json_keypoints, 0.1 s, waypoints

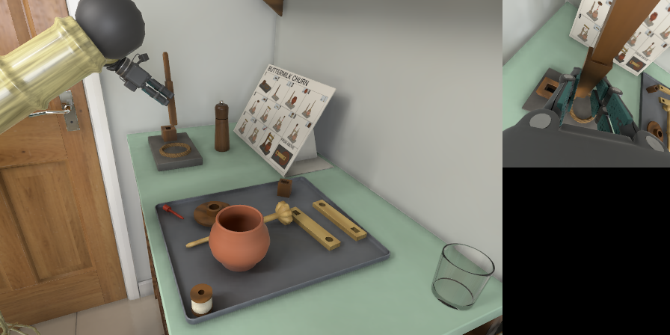R 811 25 212, 69 -28 -67, -23 -96 17, 28. Base. Camera 235 -982 521, 63 62 -46, 71 -70 3
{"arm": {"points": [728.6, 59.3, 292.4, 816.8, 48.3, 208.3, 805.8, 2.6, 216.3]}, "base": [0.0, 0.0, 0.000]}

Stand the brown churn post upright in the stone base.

{"arm": {"points": [738.5, 113.0, 275.3, 825.9, 88.8, 196.1, 818.6, 69.7, 196.5]}, "base": [0.2, 0.0, 0.001]}
